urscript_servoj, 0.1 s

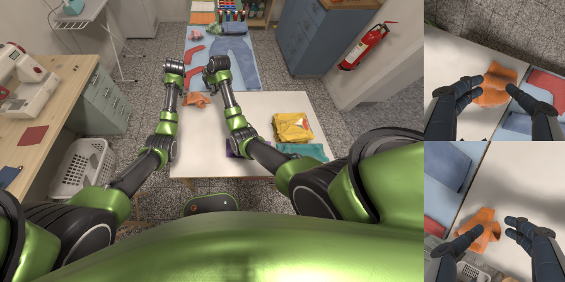R joints -9 37 80 11 -74 161, 739 -99 946, 10 -2 -99, -88 -47 -8, 35, tips 0 -27 145, 12 26 147, -12 26 147. L joints -15 41 74 -16 -71 -158, 754 67 945, 10 -2 -100, 99 13 9, 37, tips 0 28 146, 12 -27 147, -12 -27 147. Torso joints 573. Base. Head -9 63. Camera 98 -10 1558, 45 -7 -89, -15 -99 0
servoj([-0.1608, 0.6494, 1.4037, 0.1887, -1.2872, 2.8143]) # right
rq_move(183) # right
set_thumb([0.000, -0.027, 0.145]) # right
set_index([0.012, 0.026, 0.147]) # right
set_middle([-0.012, 0.026, 0.147]) # right
servoj([-0.2678, 0.7098, 1.2884, -0.2714, -1.2475, -2.7495]) # left
rq_move(179) # left
set_thumb([0.000, 0.028, 0.146]) # left
set_index([0.012, -0.027, 0.147]) # left
set_middle([-0.012, -0.027, 0.147]) # left
set_torso([0.573])
set_base([0.000, 0.000, 0.0000])
set_head([-0.1518, 1.0997])

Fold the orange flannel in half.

servoj([-0.1597, 0.6765, 1.3305, 0.2071, -1.2584, 2.7930]) # right
rq_move(195) # right
set_thumb([0.000, -0.022, 0.145]) # right
set_index([0.012, 0.022, 0.146]) # right
set_middle([-0.012, 0.022, 0.146]) # right
servoj([-0.2566, 0.7333, 1.2219, -0.2396, -1.2081, -2.7909]) # left
rq_move(182) # left
set_thumb([0.000, 0.027, 0.146]) # left
set_index([0.012, -0.026, 0.147]) # left
set_middle([-0.012, -0.026, 0.147]) # left
set_base([0.000, 0.000, 0.0002])
